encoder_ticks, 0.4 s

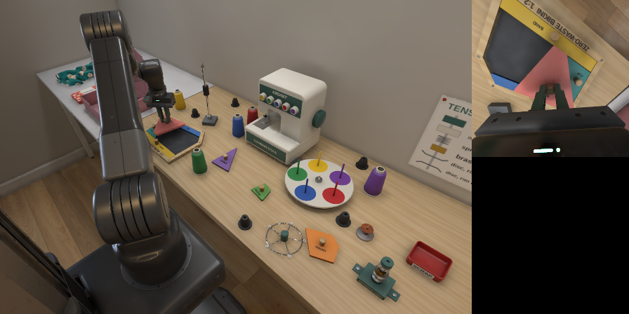R joints -63 66 52 0 61 24, 425 564 74, 0 0 -100, -62 79 0, 17. Torso joints 478. Base. Camera -7 -390 709, 49 57 -66, 73 -68 -5
1335,2804,2643,2048,2742,2326,17,478,0,0,2048

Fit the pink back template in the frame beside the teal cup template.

1336,2833,2638,2048,2719,2326,0,478,0,0,2048
